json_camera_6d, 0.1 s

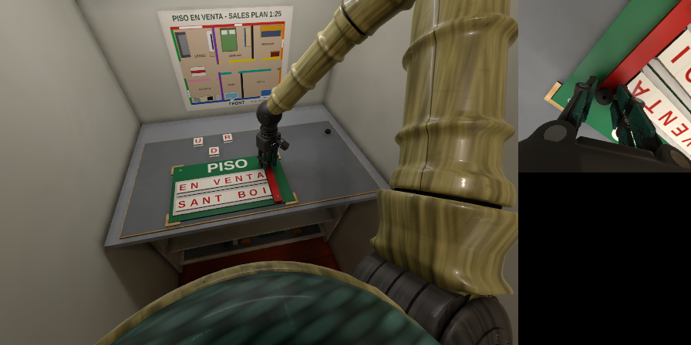R 36 -43 838, 1 67 75, -79 46 -40, 33. Head -25 48. Camera 649, 0 -67 -74
{"arm": {"position": [0.036, -0.043, 0.838], "rotation": [0.612, 0.587, -0.530, -0.791, 0.461, -0.402], "gripper": 0.033}, "head": [-0.436, 0.839]}

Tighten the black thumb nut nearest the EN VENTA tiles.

{"arm": {"position": [0.035, -0.042, 0.838], "rotation": [0.924, 0.279, -0.262, -0.382, 0.689, -0.616], "gripper": 0.033}, "head": [-0.435, 0.838]}
